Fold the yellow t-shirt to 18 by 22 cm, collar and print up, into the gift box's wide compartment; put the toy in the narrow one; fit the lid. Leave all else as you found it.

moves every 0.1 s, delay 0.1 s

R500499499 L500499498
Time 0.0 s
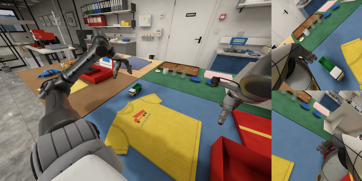C535 R593574314500600500573500568104t509490633i525612635m507613635r489613631e632526230 L481565387500600500426500432104t509510633i525388635m507387635r489387631e399568341 E547534

E490505
E464516
E431530
R500499498 E405541
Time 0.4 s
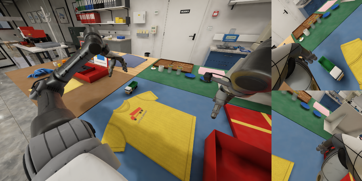C537 R586573321500600500567500574104t509490633i525612635m507613635r489613631e631525241 L468564385500600500432500426104t509510633i525388635m507387635r489387631e390567332 E543536

E395545
E407540
E437527
hold
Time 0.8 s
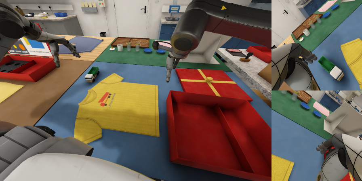C547 R539569349500600500531500595104t509490633i525612635m507613635r489613631e613521294 L405560358500600500468500405104t509510633i525388635m507387635r489387631e356563278 E518547

hold
hold
hold
hold
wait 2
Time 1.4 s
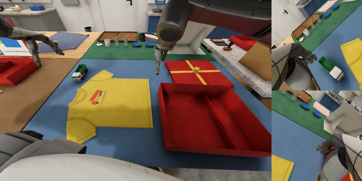C549 R530568352500600500524500597104t509490633i525612635m507613635r489613631e608520302 L396559351500600500475500403104t509510633i525388635m507387635r489387631e353562268 E514549

R501497499 L500496499
R501493499e499494501 L500492499e500493501
R501487498e499488501 L501487499e500487500
R500482498e499483501 L501482498e500482500
R500478499e499481501 L501477498e500479501
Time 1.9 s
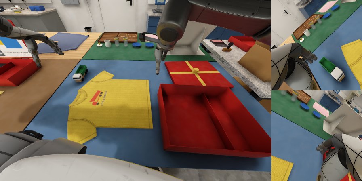C549 R530568352500600500524500597104t509490633i525612635m507613635r489613631e608520302 L396559352500600500475500403104t509510633i525388635m507387635r489387631e353562268 E514549

R501474499e499478500 L501473499e500475502
R501475499e499479500 L501474499e500475502
R501479499e499482501 L501479498e500480500
R501481499e499482501 L500480498e500481500
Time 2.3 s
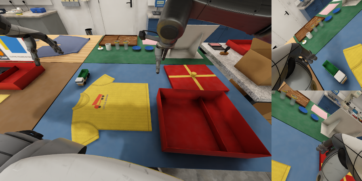C549 R530566352500600500524500597104t509490633i525612635m507613635r489613631e608519302 L396557352500600500476500403104t509510633i525388635m507387635r489387631e353560268 E514549

R501480498e499481501 L500479499e500480500
R501478498e499480501 L501478499e500478501
R501478499e499480501 L501478498e500478500
R501478499e499480501 L501478498e500479500
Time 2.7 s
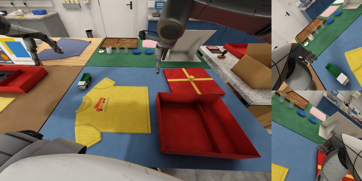C549 R530567352500600500524500597104t509490633i525612635m507613635r489613631e608519302 L396557352500600500476500403104t509510633i525388635m507387635r489387631e353561268 E514549

R500478498e499480501 L501478499e500478501
R500480498e499481501 L501479499e500479500
R501481499e499481501 L501480498e500480500
R501478499e499480501 L501478498e500479500
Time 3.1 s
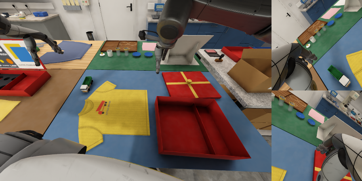C549 R530567352500600500524500597104t509490633i525612635m507613635r489613631e608519302 L396557352500600500475500403104t509510633i525388635m507387635r489387631e353561268 E514549

R501477499e499479501 L501477498e500478501
R501477498e499479501 L501477498e500477501
R501478498e499480501 L501478499e500478500
R501479499e499480501 L500478499e500478500
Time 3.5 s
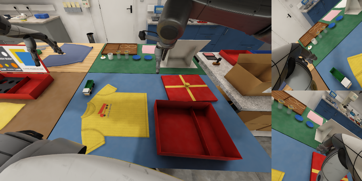C549 R530567352500600500524500597104t509490633i525612635m507613635r489613631e608519302 L396557351500600500475500403104t509510633i525388635m507387635r489387631e353561268 E514549

R501481499e499481501 L500480499e500480500
R501484498e499484502 L501484498e500483499
R501490498e499490502 L501489498e500488499
hold
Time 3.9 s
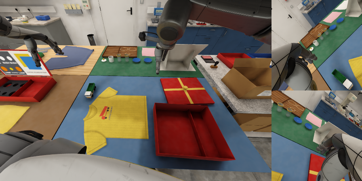C549 R530568352500600500524500597104t509490633i525612635m507613635r489613631e608520302 L396559351500600500476500403104t509510633i525388635m507387635r489387631e353562267 E514549

R500498499
hold
hold
hold
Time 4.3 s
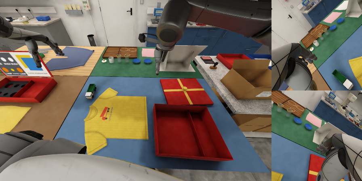C549 R530569352500600500524500597104t509490633i525612635m507613635r489613631e608521302 L396559351500600500475500403104t509510633i525388635m507387635r489387631e353562267 E514549

E498500
E484500
E458500
E425500
E394500
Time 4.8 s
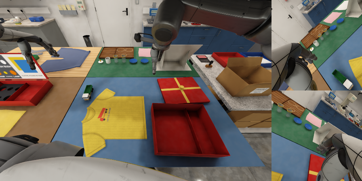C549 R517569354500600500514500599104t509490633i525612635m507613635r489613631e600520313 L384559340500600500485500401104t509510633i525388635m507387635r489387631e349562252 E508549

E371500
E358500
E358500
R502499499 E369500
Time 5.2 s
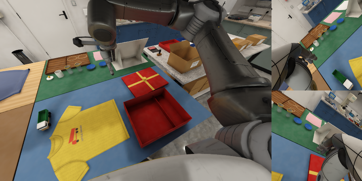C549 R448569343500600500460500592104t509490633i525612635m507613635r489613631e540520352 L342559261500600500540500408104t509510633i525388635m507387635r489387631e360562168 E477549

E392500
E424500
hold
hold
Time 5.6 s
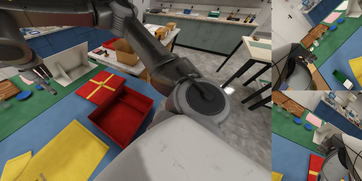C549 R406569310500600500426500567104t509490633i525612635m507613635r489613631e486521356 L343559192500600500574500433104t509510633i525388635m507387635r489387631e397562114 E452549

hold
hold
hold
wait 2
B498499501
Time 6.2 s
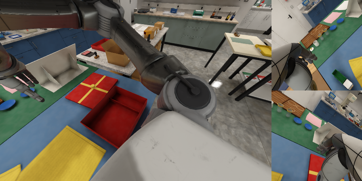C549 R401569304500600500421500562104t509490633i525612635m507613635r489613631e478521355 L346559182500600500578500438104t509510633i525388635m507387635r489387631e405562108 E449549

B490495507
L503498500 B478489516
B466483525
B456478532
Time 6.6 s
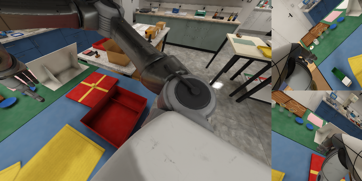C549 R402569304501600500422501562104t509490633i525612635m507613635r489613631e480520354 L347560182501600499578499438104t509510633i525388635m507387635r489387631e407562107 E449549

B450475536
B447474538
B449474537
B454477534
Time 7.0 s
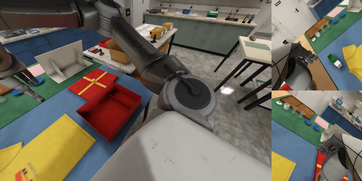C549 R401568304500600500421500562104t509490633i525612635m507613635r489613631e478521355 L346559182500600500578500438104t509510633i525388635m507387635r489387631e408562106 E449549

B462481528
B473487520
B486493511
hold
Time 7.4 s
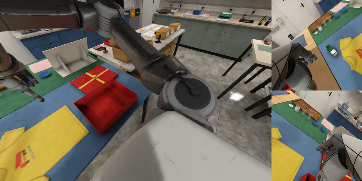C549 R400568304500600500421500562104t509490633i525612635m507613635r489613631e476521356 L345559182500600500578500438104t509510633i525388635m507387635r489387631e403562109 E449549

hold
hold
hold
hold
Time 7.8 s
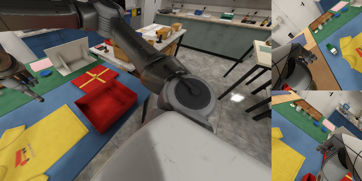C549 R401569304501600500422501562104t509490633i525612635m507613635r489613631e478521355 L346560182501600500578499438104t509510633i525388635m507387635r489387631e405562108 E449549

hold
hold
hold
hold
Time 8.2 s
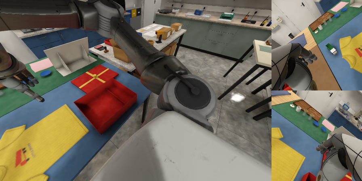C549 R401568304500600500421500562104t509490633i525612635m507613635r489613631e477521355 L346559182500600500578500438104t509510633i525388635m507387635r489387631e404562108 E449549

hold
E508500
E531499
E563497
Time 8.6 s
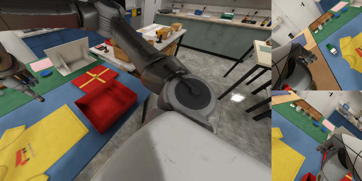C549 R402569306500600500423500563104t509490633i525612635m507613635r489613631e480520356 L345559185500600500577500436104t509510633i525388635m507387635r489387631e402562110 E450549

E597495
E623494
E637493
E638493
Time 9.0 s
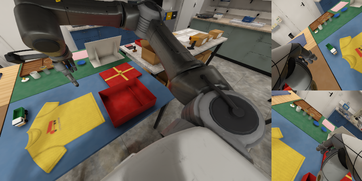C548 R435569335500600500449500586104t509490633i525612635m507613635r489613631e525521355 L340559240500600500551500414104t509510633i525388635m507387635r489387631e368562150 E469548

E626494
E602495
E567497
hold
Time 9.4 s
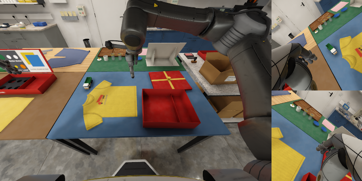C546 R502569354500600500502500600104t509490633i525612635m507613635r489613631e589521323 L371560325500600500497500400104t509510633i525388635m507387635r489387631e348563233 E502546

hold
hold
hold
hold
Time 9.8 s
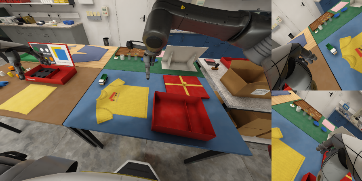C546 R518570353500600500514500599104t509490633i525612635m507613635r489613631e600522312 L384560340500600500485500401104t509510633i525388635m507387635r489387631e349563252 E509546

hold
R501500498 L502500499
R501504498t501503501i500496501m500496500r500496500 L505504500t501496501i500504501m500504500r500504500
R501509497t501507501i500493501m500493500r500493500 L509508502t501493501i500507501m500507500r500507500
R501514496t502510501i500491500m500490500r500490500 L514513504t502490500i500510500m500510500r500510500
